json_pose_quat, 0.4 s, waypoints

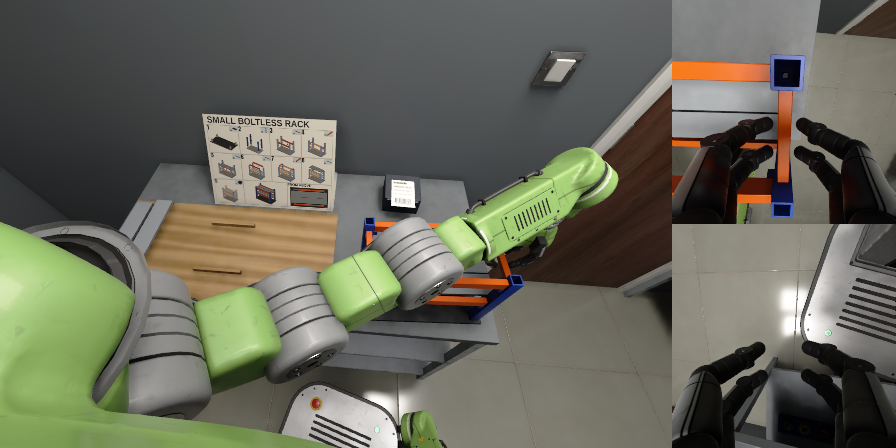R 158 -221 516, -1 -21 -98, -31 93 -19, 40, tips 18 -28 147, 18 28 147, -18 28 147, -18 -28 147. L 527 -223 1042, -1 0 -100, 31 -95 0, 25, tips 19 20 146, 18 -20 146, -18 -20 146, -18 20 147. Base. Head 20 55. Camera 100 22 1625, 54 20 -82, 34 -94 0
{"right": {"position": [0.158, -0.221, 0.516], "rotation": [0.021, 0.157, -0.982, 0.101], "gripper": 0.040, "thumb": [0.018, -0.028, 0.147], "index": [0.018, 0.028, 0.147], "middle": [-0.018, 0.028, 0.147], "ring": [-0.018, -0.028, 0.147]}, "left": {"position": [0.527, -0.223, 1.042], "rotation": [0.001, -0.987, -0.158, 0.003], "gripper": 0.025, "thumb": [0.019, 0.020, 0.146], "index": [0.018, -0.020, 0.146], "middle": [-0.018, -0.020, 0.146], "ring": [-0.018, 0.020, 0.147]}, "base": [0.000, 0.000, 0.000], "head": [0.348, 0.958]}

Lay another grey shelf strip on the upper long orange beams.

{"left": {"position": [0.528, -0.222, 1.080], "thumb": [0.019, 0.022, 0.146], "index": [0.018, -0.022, 0.146], "middle": [-0.018, -0.022, 0.146], "ring": [-0.018, 0.022, 0.147]}}
